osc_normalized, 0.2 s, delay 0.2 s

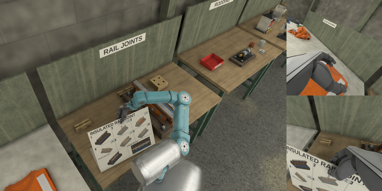R 485 -251 248, -7 59 -80, 81 -44 -39, 2, tips 16 36 124, 28 53 124, 6 53 125. L 548 332 181, 62 -74 -26, -77 -64 0, 72, tips 15 -3 125, 24 -90 125, 6 -90 125. Base. Camera 59 381 1329, 28 -61 -74, -86 -50 8

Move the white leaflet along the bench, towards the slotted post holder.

[0.000, 0.000, 0.000, 0.000, 0.000, 0.000, 0.39, 0.000, -0.007, 0.006, -0.015, 0.013, 0.007, 0.005, 0.009, 0.006, 0.000, 0.000, 0.000, 0.000, 0.000, 0.000, -0.50, 0.000, 0.000, 0.000, 0.000, 0.000, 0.000, 0.000, 0.000, 0.000, 0.000, 0.000, 0.000]
